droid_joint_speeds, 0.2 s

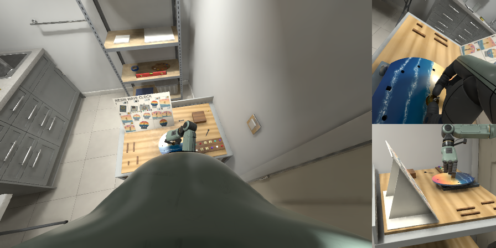R joints 6 6 87 37 -91 -87, 493 80 61, 0 -1 -100, 14 99 -1, 7, tips 22 37 128, 24 72 131, 8 54 76, -13 52 67. Torso joints 822. Base. Camera 99 -2 968, 53 -2 -85, -4 -100 0

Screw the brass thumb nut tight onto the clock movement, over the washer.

[0.00, -0.41, 0.47, -0.14, 0.72, 1.06, 1.00, 0.000, 0.000, 0.000, 0.000, 0.000, 0.000, 0.000, 0.000, 0.000, 0.000, 0.000, 0.000, 0.000, 0.000, 0.000, 0.00]
